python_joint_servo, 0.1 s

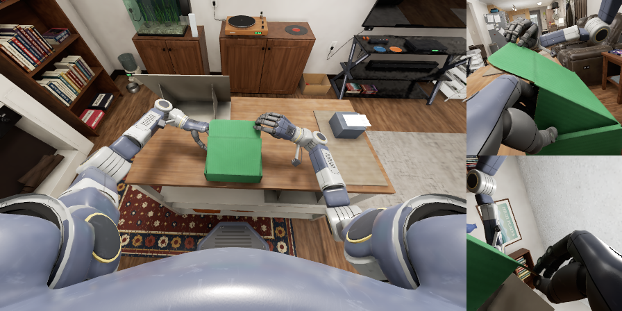R joints 51 29 -57 65 134 -83 -132, 487 -96 1018, 49 85 -22, -36 42 83, 1, tips 17 40 124, 24 54 126, 4 56 125, -13 51 121, -27 53 110. L joints 31 57 -74 42 122 -94 -73, 451 102 926, -50 -39 -77, -13 91 -38, 18, tips 15 -30 125, 21 -64 125, 4 -63 125, -12 -64 122, -28 -66 109. Torso joints 635. Base. Head 0 60. Camera 74 0 1483, 51 0 -86, 0 -100 0
right.servo_j([0.887, 0.510, -0.992, 1.131, 2.347, -1.452, -2.304])
right.gripper.move(0.001)
right.move_thumb(0.017, 0.040, 0.124)
right.move_index(0.024, 0.054, 0.126)
right.move_middle(0.004, 0.056, 0.125)
right.move_ring(-0.013, 0.051, 0.121)
right.move_little(-0.027, 0.053, 0.110)
left.servo_j([0.539, 0.996, -1.286, 0.726, 2.130, -1.643, -1.274])
left.gripper.move(0.018)
left.move_thumb(0.015, -0.030, 0.125)
left.move_index(0.021, -0.064, 0.125)
left.move_middle(0.004, -0.063, 0.125)
left.move_ring(-0.012, -0.064, 0.122)
left.move_little(-0.028, -0.066, 0.109)
torso.move(0.635)
base.move(0.000, 0.000, 0.000)
head.move(0.001, 1.047)

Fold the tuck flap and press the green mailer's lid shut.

right.servo_j([0.891, 0.510, -0.994, 1.138, 2.339, -1.444, -2.299])
right.gripper.move(0.000)
right.move_thumb(0.018, 0.065, 0.112)
right.move_index(0.020, 0.039, 0.119)
right.move_middle(0.004, 0.048, 0.121)
left.servo_j([0.526, 1.005, -1.279, 0.708, 2.133, -1.649, -1.277])
left.move_ring(-0.012, -0.064, 0.121)
head.move(0.004, 1.046)
